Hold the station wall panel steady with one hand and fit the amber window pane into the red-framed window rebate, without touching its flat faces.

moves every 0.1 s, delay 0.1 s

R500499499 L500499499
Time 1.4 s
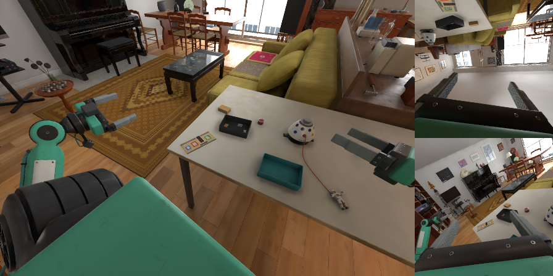C545 R580568320445507583580532550110e610637217 L427582372567507574430472566110e390638260

Le507506506
Le518515515
Le526521522
Le529521525
L500498499e530518526
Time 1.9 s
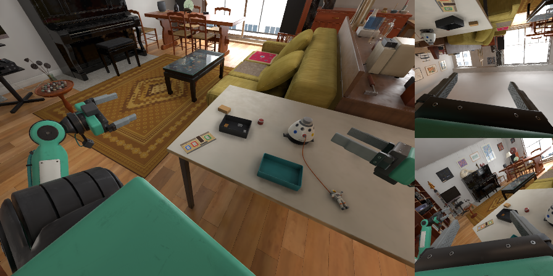C545 R580567320445507583580532550110e610637217 L427582372567507574430472566110e399645268

R500499498 Le531516527
Le531515528
Le530513529
Le531510530
R499499500500500500460 L501499499501500502460e528507529
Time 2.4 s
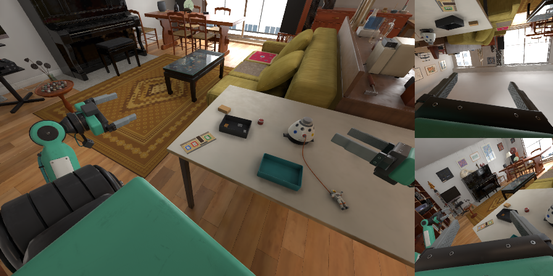C545 R580568320445507583580532550110e610637217 L427582372567506574430472566110e416653283

R494502504500500499460 L507501502504500509460e515503519
R487506510499500498460 L515503507507501517460e501499510
R480509516499499496463 L524506512510503526460
R475512521498499495500 L530508514513505532461
R473513523498499495500 L533509515514507535500
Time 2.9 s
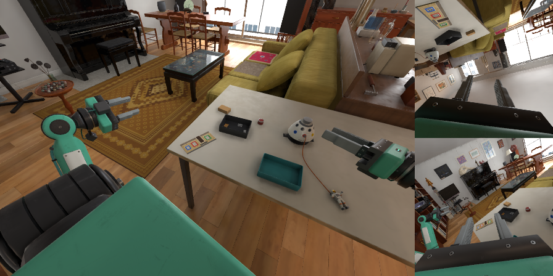C545 R572572327445511583582529550045e608637222 L436585377566519573448441562029e416652289

R473513523498499495500 L533509515514508536500
R473514523498499495500 L532509515514510535500
R473514523498499495500 L532510515514512535500
R473515522498499495500e485500520 L532510515513514534500
R473514522498499495500 L532510515512515534500
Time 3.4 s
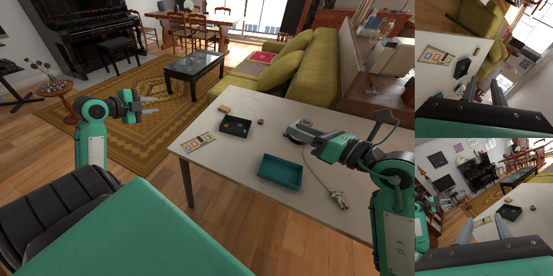C545 R558580340445519581583523551045e602636233 L453590386559542569508412547030e402642297

R473514522498499496500 L532510515511516534500
R475515522498499496500 L532510514511518533500
R475516522498499495500 L532510514510520532500
R474515522498499495500 L532511514509521532500
R474515522498499495500 L531511514508523531500
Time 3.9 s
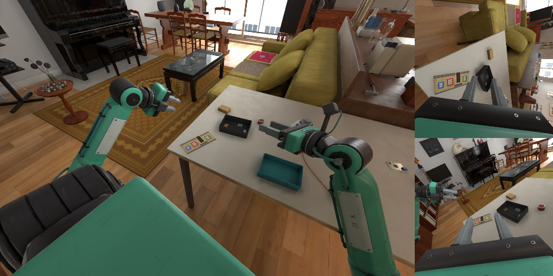C545 R544588353445527579584518552045e595635243 L470597394549563560569430517030e388621316

R475516521498499495500 L531510514507524529500
R476516519498498496500 L529510513506523526500
R479514517499498497500e485497515 L525509511505522523500
R480513516499499496500e485497514 L523508510504522522500e513467533
R480514516498499496500e486496514 L522508511503522521500e527490531
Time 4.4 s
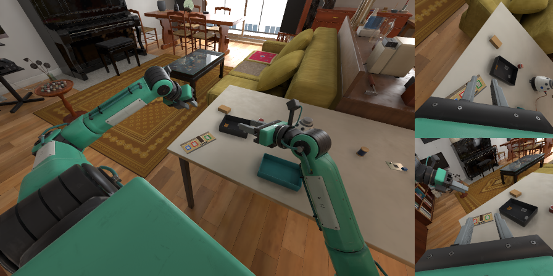C545 R532597364445534576583513554045e588633251 L485602401538578550593470477030e386594337

R480515517498499496500 L525509511502523521500
R479517519498499496500 L527511512502526522500
R477518520498499496500 L529512513502529523500
R475521520498498496500 L530513513501532523500
R476522519498498495500 L530514513499532522500
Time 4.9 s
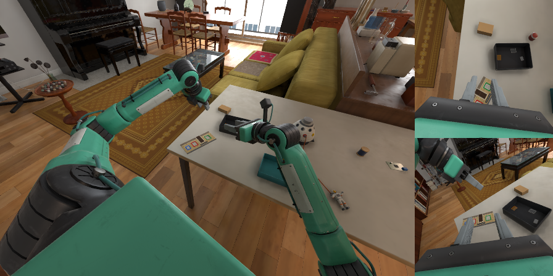C545 R520607374446541574583509555045e580629258 L499609408525590537575507434030e408596352

R476522519498498495500 L530515513498533521500
R477523519498498495500e487488516 L529515512497534520500
R477524518498498496500e493484517 L528517512496535519500
R478526517498498496500e492485516 L527518512495534517500
R480528516498498495500e494483516 L526520511494534515500
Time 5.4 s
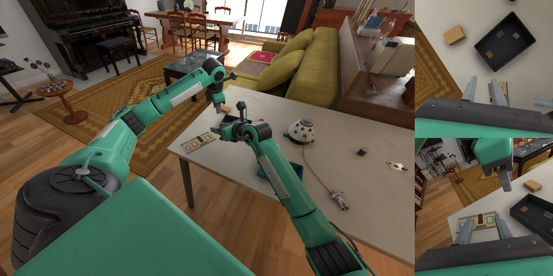C545 R508620385447549570581504558045e574623266 L514619416509598520518518403030e433595361

R481529514498498495500e492483515 L525521510493535514500
R485527511498498496500e489488512 L520521508493532512500
R488526509498498497500e486493509 L517521507493529510500
R491521506499499497500e492492508 L511518505494523508500
R494515503499499498500e499490507 L507513502496517505500
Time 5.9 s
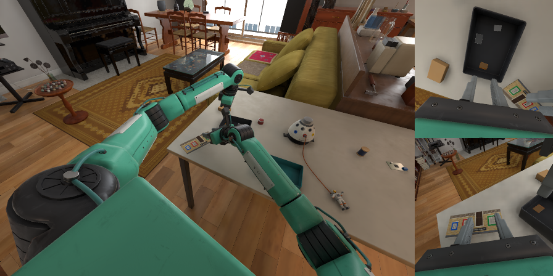C545 R501635392449555566580501561045e569617272 L524630420495600505462503408030e452591364

R498508500e501492505 L503506500498509502500
hold
hold
hold
L500499499
hold
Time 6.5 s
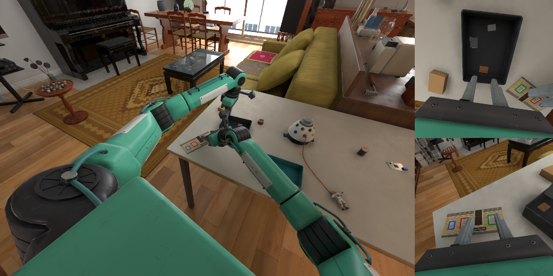C545 R500638392449556566579501561045e570616273 L525633420493600504454500411030e454591364

R500498498
R500497498 L501498498
hold
L500498498
R500499498
hold
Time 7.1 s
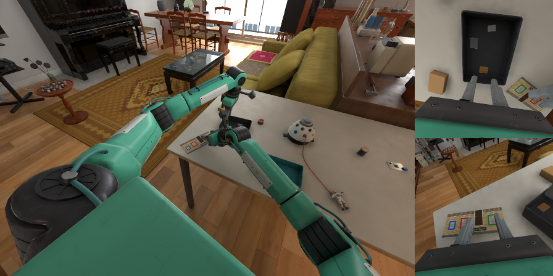C545 R500637392449556566579501561045e570616273 L525632420493600504454500411030e454591364

R502503499 L500502499500500501500
R505511502501501499500 L500510500500499501500
R506517503 L501518500
R503517501 L500524499
R501513499 L500524498
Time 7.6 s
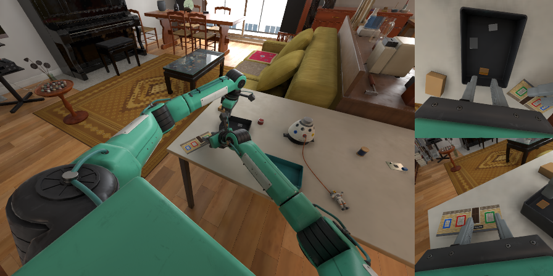C545 R502643393450556566580499560045e569617272 L525638421492600503455500411030e455594363

R500509499 L500519498
R500507499 L500514499
R500505498 L500509499
R500506498 L500506499
hold
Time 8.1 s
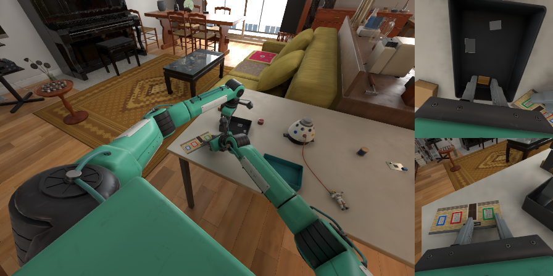C545 R502646393450555567580499560045e569618272 L525647421492600504455500411030e455597363

hold
R501507499
hold
L500501499500500500497
hold
hold
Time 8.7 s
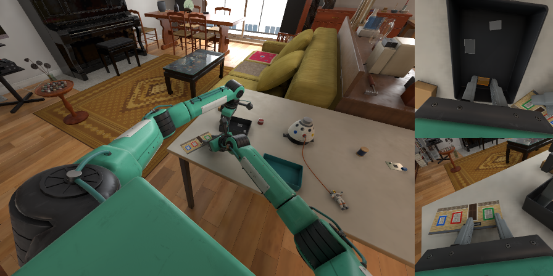C545 R502646394450554567580499560045e568618272 L525647421493600504455500411026e455597363

L500500499500500500497
hold
L500501499500500500497
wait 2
L500501499500500501496
L500500499500500501509
hold
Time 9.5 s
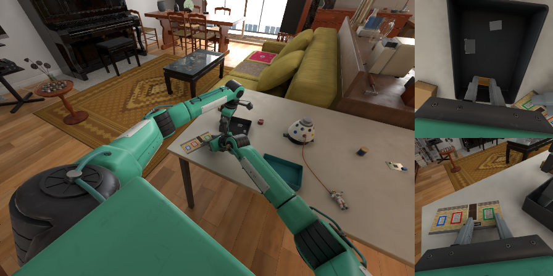C545 R502646394450554567580499560045e568618272 L525647421492600504455500411023e455597363

hold
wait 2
L500491500
L500481500
L500469499
L497463498500498499500
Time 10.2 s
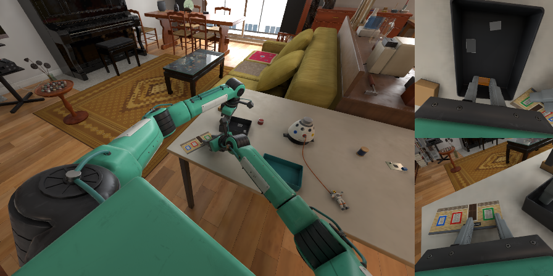C545 R502646394450554567580499560045e568618272 L525642421492600504455500411023e455595364

L485467493500490499500
L469477487500481498500
L458486478500475497500
L453493471500472497500e445506491
L454499466500470498500e440498489
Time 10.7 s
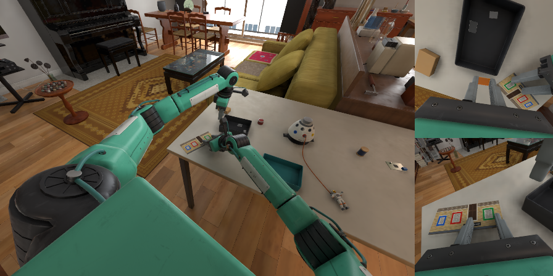C545 R502646394450554567580499560045e569618272 L512630414495600503482502402023e436595362

L455504463500470497500e440495486
L458510461499470497500e444498481
L460516461498470497500
L467521464498473498500
L475523469499477498500
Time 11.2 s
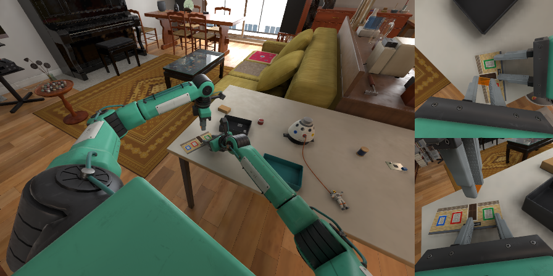C545 R502646394450554567580499560045e569618272 L490634396499600502535502406023e407593353

L485522477499481498500
L492518484499486499500
L497511492
L499504497500498500500
hold
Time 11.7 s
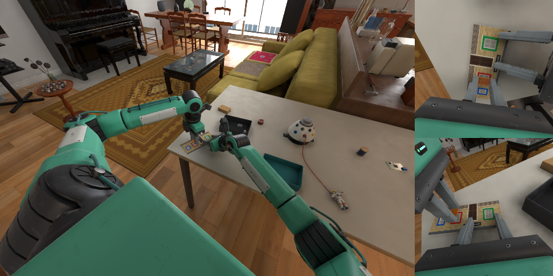C545 R502646394450554567580499560045e569618272 L484643387501600500557500418023e400593348

hold
L500504500500499500500
L500508500500498501500
L500509499
L500506499
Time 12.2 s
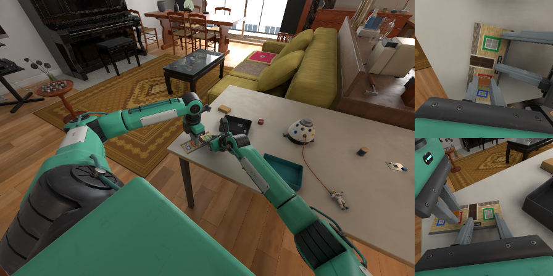C545 R502646394450554567580499560045e569618272 L484646387500600500559500419023e400594348

L500504499
L500502500
L500501499
hold
L501500498
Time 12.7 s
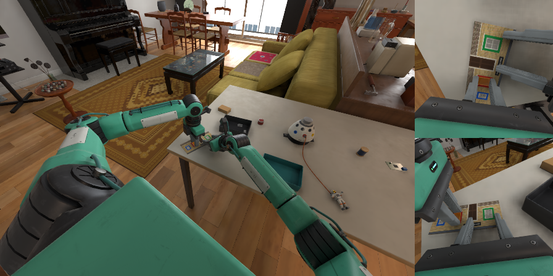C545 R502646394450554567580499560045e569618272 L484647387500600500559500419023e400594348

L501500498
L499500498
L498500498
L498500498
hold
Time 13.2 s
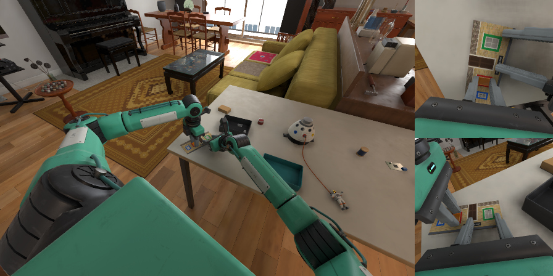C545 R502646394450554567580499560045e569618272 L484647387500600501559500419023e399594348

hold
L499500499499500500510
L499500499499500500504
L499500499
hold
hold
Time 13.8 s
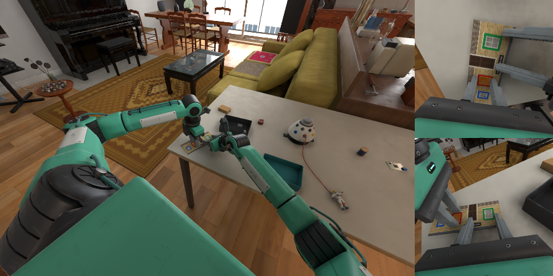C545 R502646394450554567580499560045e569618272 L484647387500600500559500419027e399594348

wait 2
R501505498 L500494499
R501503498 L500487499501500500540
R501499498 L500477500503500496540
R501491498498500499540 L500469499505500491540
R502478496499500500540 L498463497507500488540
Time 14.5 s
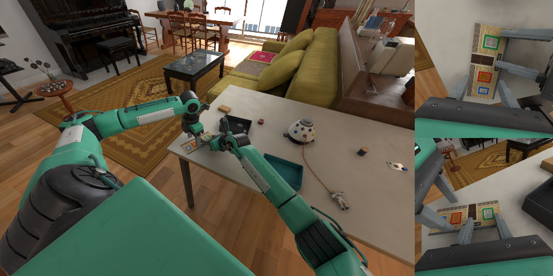C545 R502645393450556567580499560049e569617272 L483639386506600504559499419073e395589346

R504465494500500500540 L494460495507500487536
R510459488500500500539 L489461493508500486500
R513459483 L486463491508500486500
R515465479 L485468489507500488500
R515472479 L485474489505500489500
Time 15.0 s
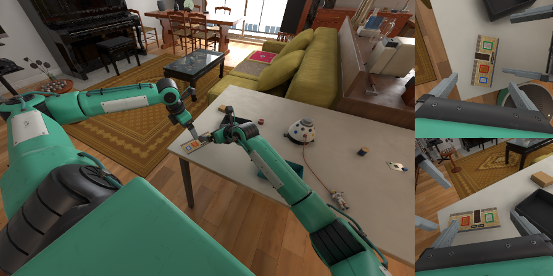C545 R507626387450556566580500560109e580615271 L478620383529594517558497419109e377561335

R514481482 L487481491504500491500
R511487486 L489486493503500493500
R506493492 L493493496
L497497498501500499500
hold
